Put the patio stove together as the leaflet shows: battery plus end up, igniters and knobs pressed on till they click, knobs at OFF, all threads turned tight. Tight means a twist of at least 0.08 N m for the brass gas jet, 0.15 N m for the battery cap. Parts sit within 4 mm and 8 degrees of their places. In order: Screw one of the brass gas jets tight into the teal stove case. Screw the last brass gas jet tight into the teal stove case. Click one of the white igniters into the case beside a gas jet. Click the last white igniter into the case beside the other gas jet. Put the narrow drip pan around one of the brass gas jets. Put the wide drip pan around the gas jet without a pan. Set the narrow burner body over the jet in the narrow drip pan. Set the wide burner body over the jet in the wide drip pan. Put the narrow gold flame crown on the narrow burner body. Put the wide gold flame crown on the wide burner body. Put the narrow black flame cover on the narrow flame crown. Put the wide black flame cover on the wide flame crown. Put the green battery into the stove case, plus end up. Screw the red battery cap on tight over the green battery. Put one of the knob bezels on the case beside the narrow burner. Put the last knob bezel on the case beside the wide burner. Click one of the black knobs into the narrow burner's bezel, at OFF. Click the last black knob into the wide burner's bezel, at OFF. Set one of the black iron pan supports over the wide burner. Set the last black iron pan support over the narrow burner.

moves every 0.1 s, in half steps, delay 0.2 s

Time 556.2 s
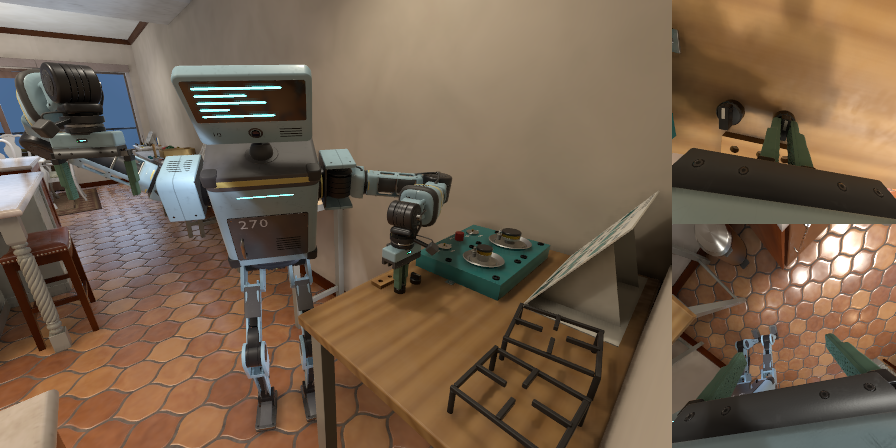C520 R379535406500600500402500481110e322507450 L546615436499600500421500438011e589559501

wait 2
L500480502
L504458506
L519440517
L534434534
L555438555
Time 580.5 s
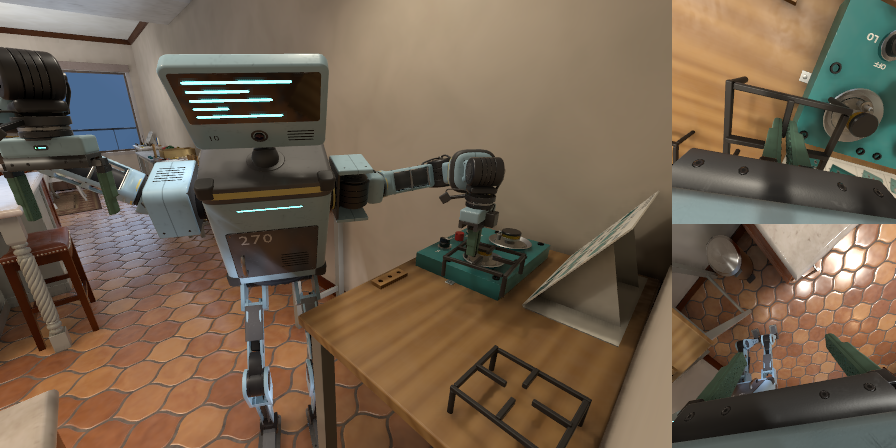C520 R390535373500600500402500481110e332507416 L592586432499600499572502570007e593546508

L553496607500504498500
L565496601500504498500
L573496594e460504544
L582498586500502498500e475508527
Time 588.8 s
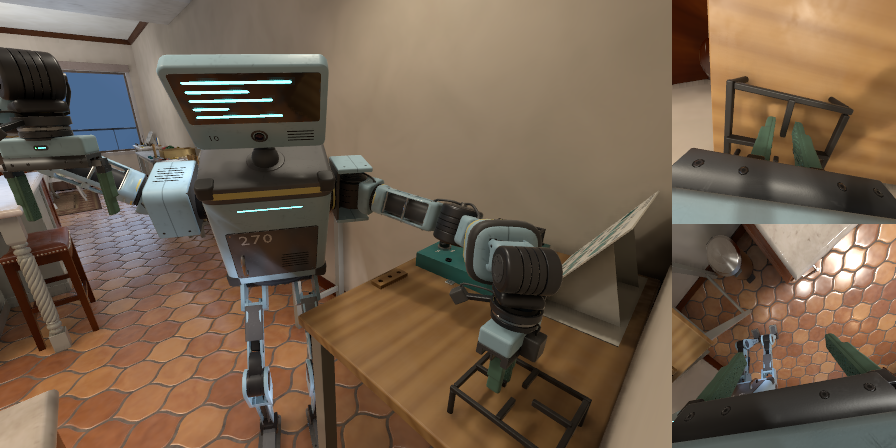C520 R390535373500600500402500481110e332507416 L569606345499600500580501560024e577562421

hold
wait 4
L500480502
L500460508e508476506
L501438526498500500500
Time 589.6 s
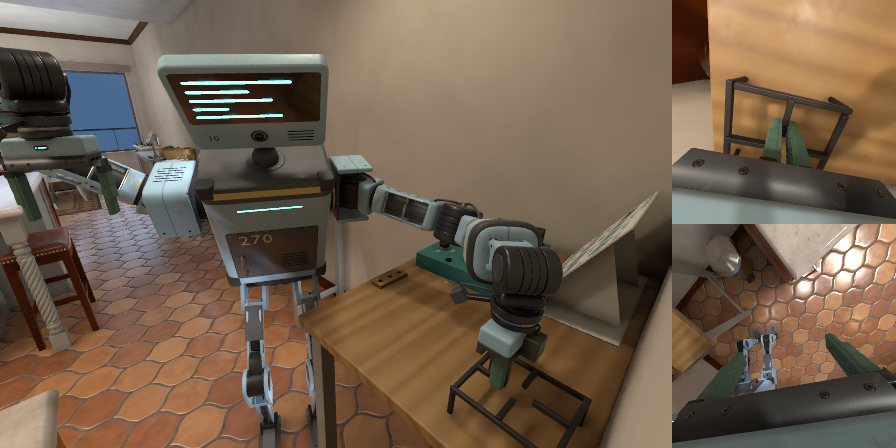C520 R390535373500600500402500481110e332507416 L569606345499600500580501560007e577562421

L501428552
L504432578
L509442597e554478581
L513456609498498500500e557472599
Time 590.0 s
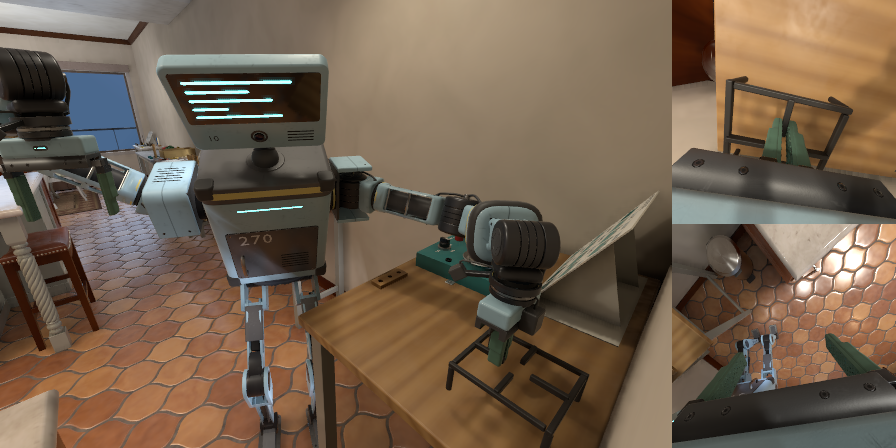C520 R390535373500600500402500481110e332507416 L570595351499600500580501560007e582558426

L514464615
L516472617
L520476615
L526480617
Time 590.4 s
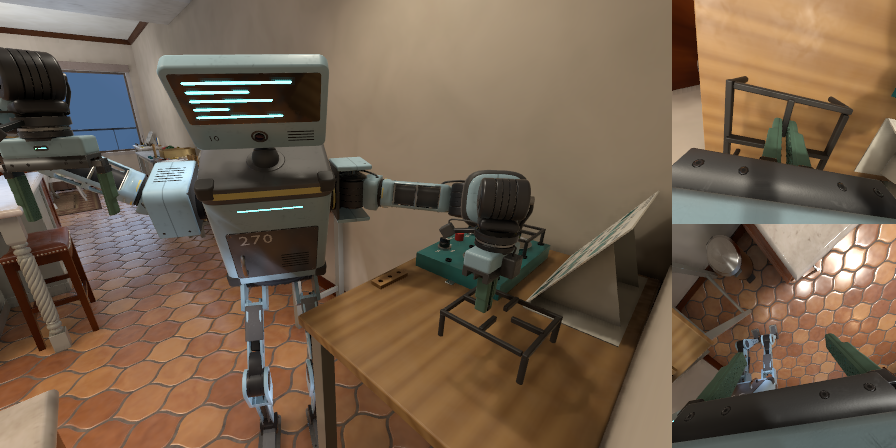C520 R390535373500600500402500481110e332507416 L572586374499600499579501561007e593554446

L530484616502498500500
L534486616
L538490614
L542490614
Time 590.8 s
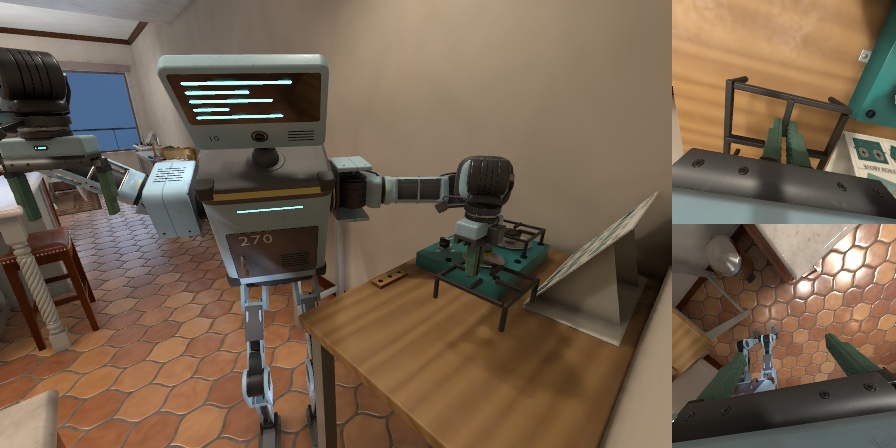C520 R390535373500600500402500481110e332507416 L578582399499600500579501561007e599552470

L546492612
L550494611
L553496609500498500500
L555500607e448474612
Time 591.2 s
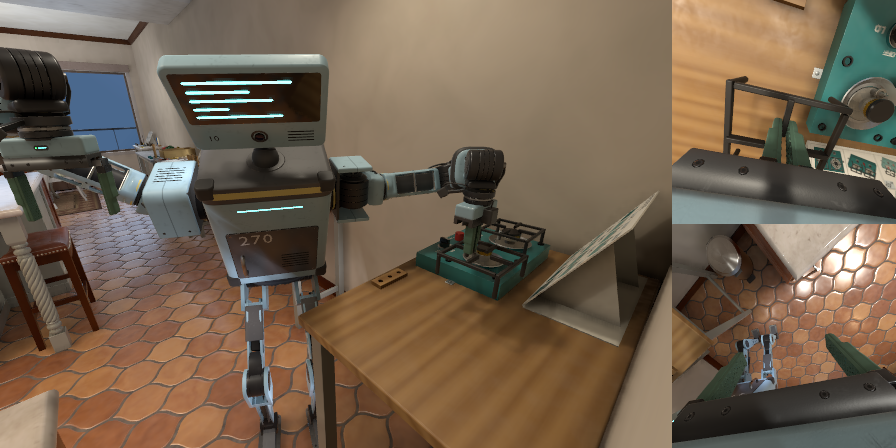C520 R390535373500600500402500481110e332507416 L587581424498600500579501561007e597549497

L555502601500498498500e445470597
L554504589e452482574
L548510575e461494554
L537520556e470498539
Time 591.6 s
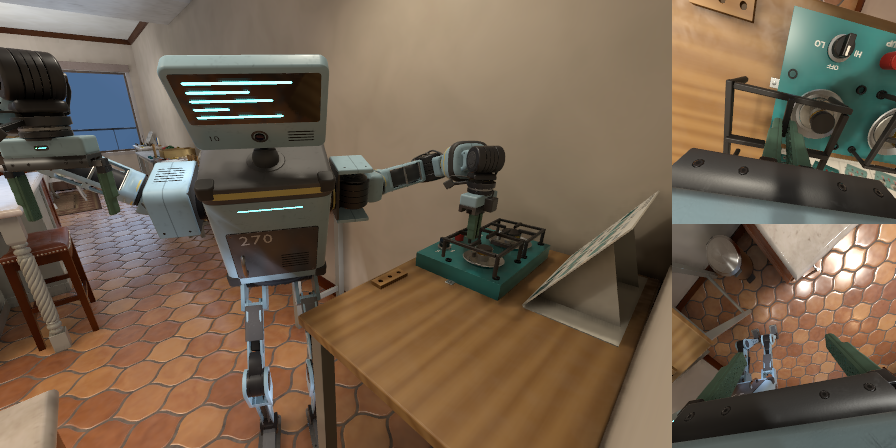C520 R390535373500600500402500481110e332507416 L599582447498600500578502562007e587544521

L526526539e476502531
L515526521
L506520506
L500512500
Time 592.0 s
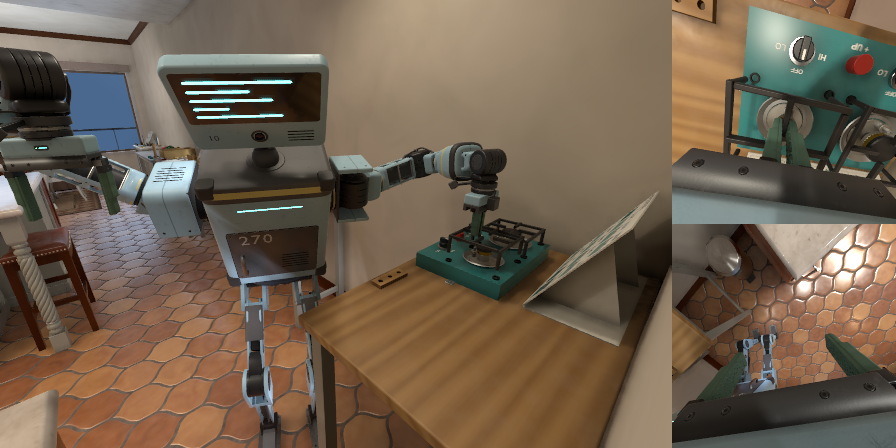C520 R390535373500600500402500481110e332507416 L608587459498600500578501562007e580543530

hold
hold
L500496500
hold
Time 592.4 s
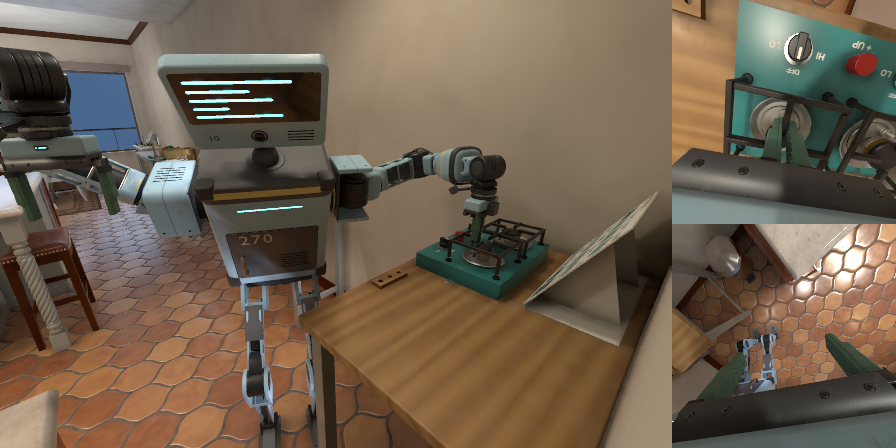C520 R390535373500600500402500481110e332507416 L609590460498600500578501562007e579543531

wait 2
L498498500498498498500
L498500500
L500504500
L500506498
L500506500
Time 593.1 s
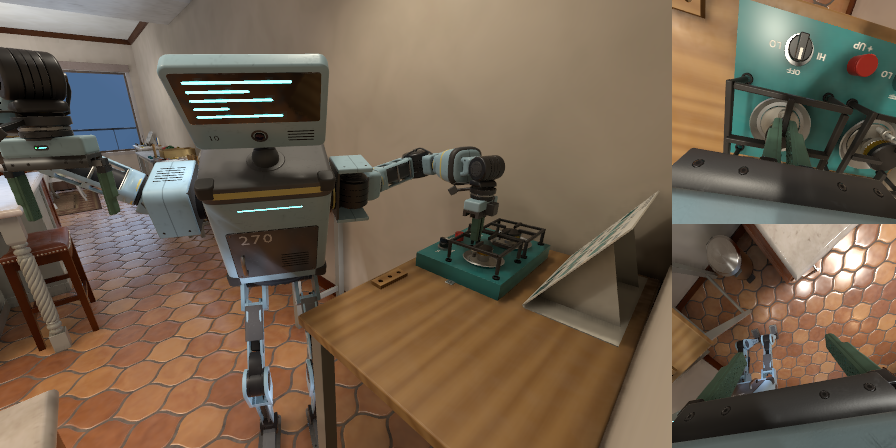C520 R390535373500600500402500481110e332507416 L609591460499600500578501563007e579543531

L500506500
hold
hold
hold
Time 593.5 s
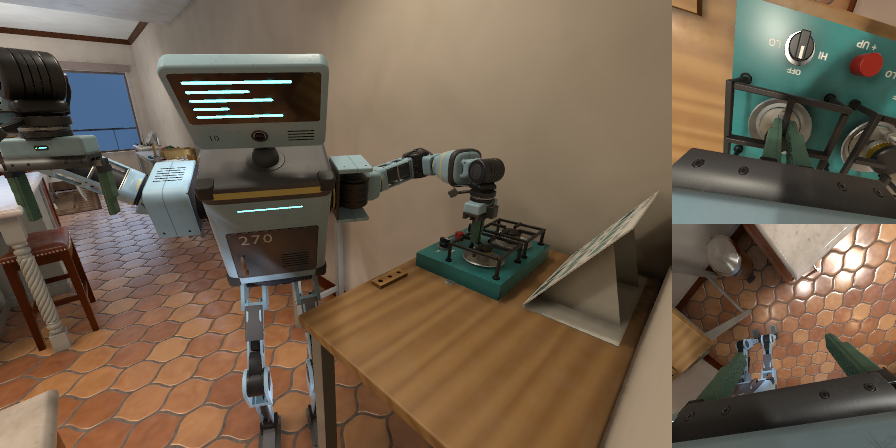C520 R390535373500600500402500481110e332507416 L609593460499600500578501563007e579543531

L498498500
L498504500500500500510
hold
hold
hold
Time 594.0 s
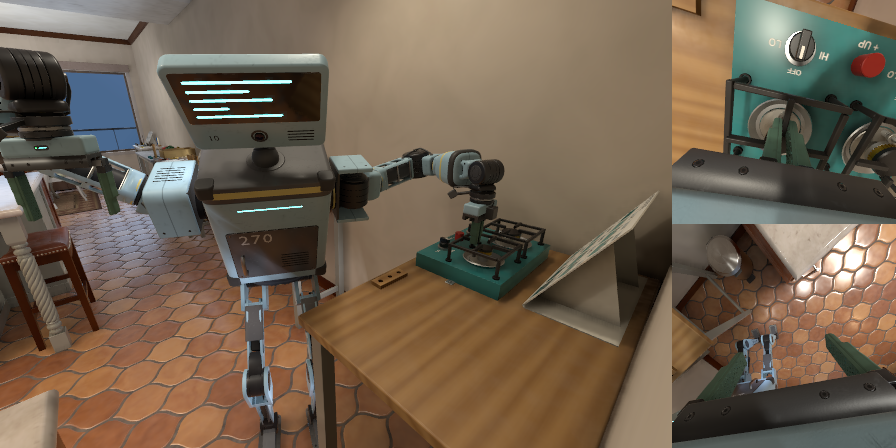C520 R390535373500600500402500481110e332507416 L608594460499600500578501563008e579543531

L500496500
L500478500
L500456502500500500540
L501432512500500500540
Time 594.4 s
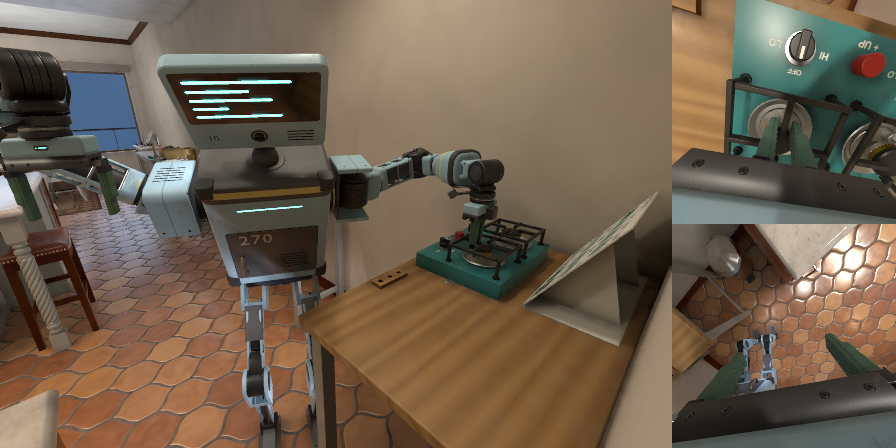C520 R390535373500600500402500481110e332507416 L608593460499600500578501563017e579543531

L503420524500500500540e484456507
L502428546500500502537e467444520
L503446564
L505472568
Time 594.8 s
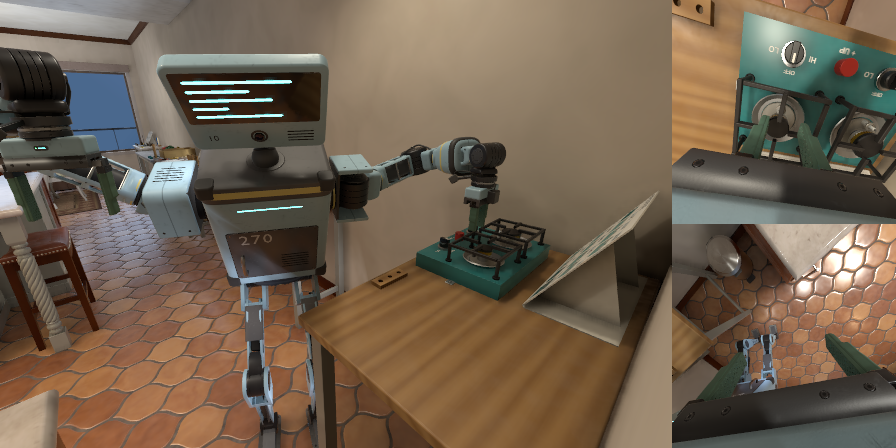C520 R390535373500600500402500481110e332507416 L609580463499600499578501563047e577539532

L505492560
L504504544
L503510526
L501510510
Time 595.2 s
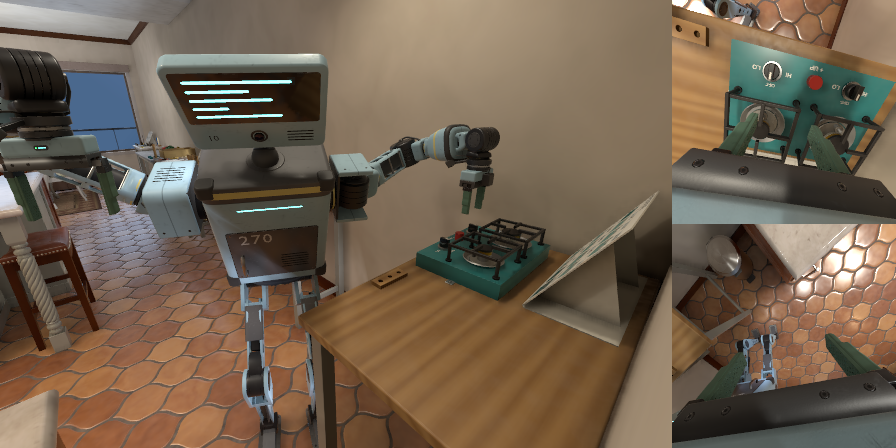C520 R390535373500600500402500481110e332507416 L610572476498600499578502563070e569534539

hold
L500502500
hold
hold
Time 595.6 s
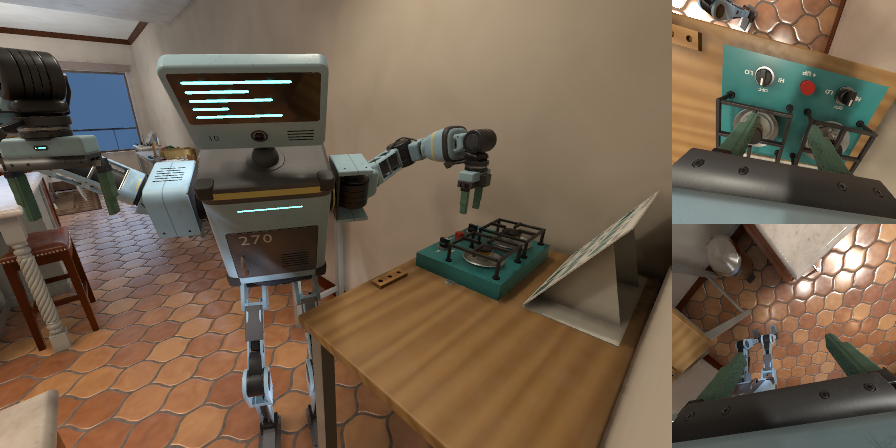C520 R390535373500600500402500481110e332507416 L610574480498600499578502563070e567535541

hold
hold
hold
hold
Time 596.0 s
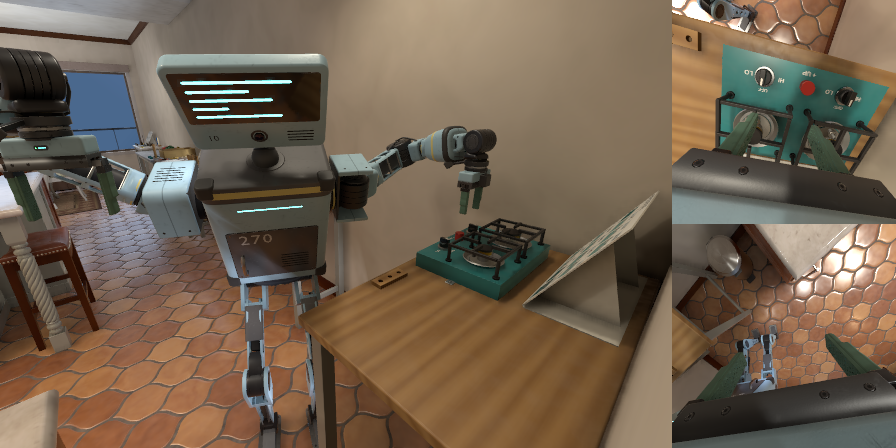C520 R390535373500600500402500481110e332507416 L610574480498600499578502563070e566535541

hold
hold
hold
hold
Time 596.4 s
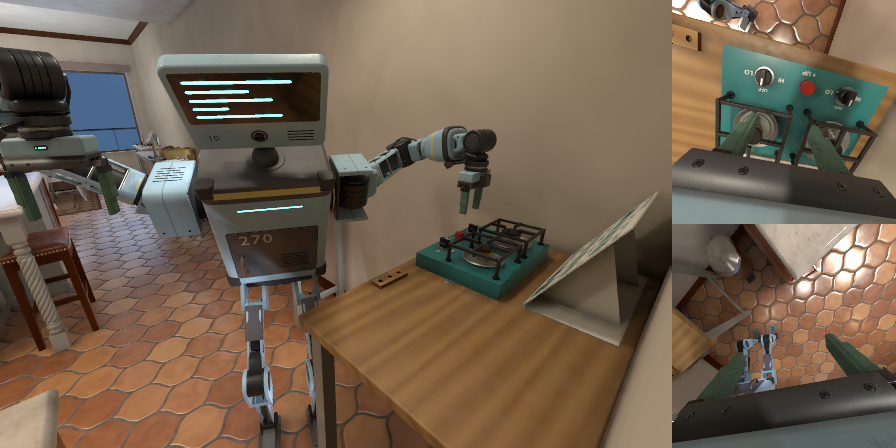C520 R390535373500600500402500481110e332507416 L610574480498600499578502563070e566535541

done
